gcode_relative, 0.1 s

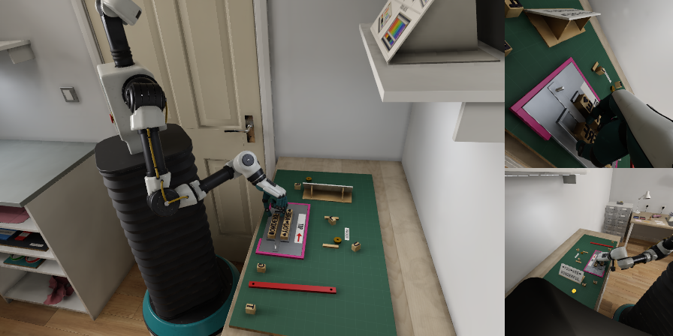R 323 -422 47, -20 -28 -94, 81 -59 1, 17, tips 15 25 124, 15 69 125, 6 43 71, -10 40 62, -22 39 56. Base. Camera -93 -1199 789, 34 78 -52, 89 -45 -9

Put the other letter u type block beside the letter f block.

G91 G1 X2.0 Y-3.1 Z5.5 A0.0 B0.0 C0.5 S17.4
M100 (ring) 0.1 -0.3 1.5
